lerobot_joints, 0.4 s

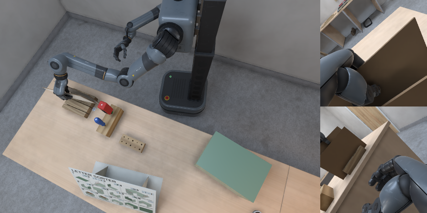R joints 9 29 -37 100 99 -34 19, 459 62 30, -33 94 -13, 94 31 -18, 36, tips 17 21 124, 26 73 125, 6 73 124, -15 73 121. L joints 42 27 -5 70 -7 -103 73, 657 440 170, -2 -1 -100, -25 -97 2, 0, tips 17 -42 121, 24 -56 125, 6 -54 124, -13 -52 120. Torso joints 622. Base. Camera -50 756 1094, 14 -32 -94, -98 -17 -9
{"right_j1.pos": 8.8, "right_j2.pos": 28.9, "right_j3.pos": -37.4, "right_j4.pos": 99.8, "right_j5.pos": 98.6, "right_j6.pos": -33.6, "right_j7.pos": 19.5, "right_grip.pos": 37, "right_thumb_x.pos": 16.6, "right_thumb_y.pos": 20.5, "right_thumb_z.pos": 123.6, "right_index_x.pos": 25.9, "right_index_y.pos": 73.0, "right_index_z.pos": 124.8, "right_middle_x.pos": 5.6, "right_middle_y.pos": 73.1, "right_middle_z.pos": 124.4, "right_ring_x.pos": -14.9, "right_ring_y.pos": 73.1, "right_ring_z.pos": 120.9, "left_j1.pos": 41.6, "left_j2.pos": 27.3, "left_j3.pos": -5.1, "left_j4.pos": 70.2, "left_j5.pos": -6.9, "left_j6.pos": -102.8, "left_j7.pos": 72.6, "left_grip.pos": 0, "left_thumb_x.pos": 17.4, "left_thumb_y.pos": -42.4, "left_thumb_z.pos": 121.5, "left_index_x.pos": 24.3, "left_index_y.pos": -55.7, "left_index_z.pos": 124.6, "left_middle_x.pos": 5.6, "left_middle_y.pos": -53.7, "left_middle_z.pos": 124.2, "left_ring_x.pos": -13.0, "left_ring_y.pos": -51.5, "left_ring_z.pos": 120.4, "t1.pos": 622.4, "forward.pos": 0.0, "left.pos": 0.0, "turn_left.pos": 0.0}

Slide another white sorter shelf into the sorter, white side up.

{"right_j1.pos": 8.8, "right_j2.pos": 28.9, "right_j3.pos": -37.4, "right_j4.pos": 99.9, "right_j5.pos": 98.5, "right_j6.pos": -33.6, "right_j7.pos": 19.5, "right_grip.pos": 37, "right_thumb_x.pos": 16.6, "right_thumb_y.pos": 20.5, "right_thumb_z.pos": 123.6, "right_index_x.pos": 25.9, "right_index_y.pos": 73.0, "right_index_z.pos": 124.8, "right_middle_x.pos": 5.6, "right_middle_y.pos": 73.1, "right_middle_z.pos": 124.4, "right_ring_x.pos": -14.9, "right_ring_y.pos": 73.1, "right_ring_z.pos": 120.9, "left_j1.pos": 40.4, "left_j2.pos": 28.6, "left_j3.pos": -6.9, "left_j4.pos": 72.3, "left_j5.pos": -9.2, "left_j6.pos": -102.9, "left_j7.pos": 74.1, "left_grip.pos": 0, "left_thumb_x.pos": 25.3, "left_thumb_y.pos": -81.2, "left_thumb_z.pos": 95.9, "left_index_x.pos": 22.3, "left_index_y.pos": -26.5, "left_index_z.pos": 108.5, "left_middle_x.pos": 5.6, "left_middle_y.pos": -39.6, "left_middle_z.pos": 116.1, "left_ring_x.pos": -12.2, "left_ring_y.pos": -44.6, "left_ring_z.pos": 117.0, "t1.pos": 622.3, "forward.pos": 0.0, "left.pos": 0.0, "turn_left.pos": 0.0}
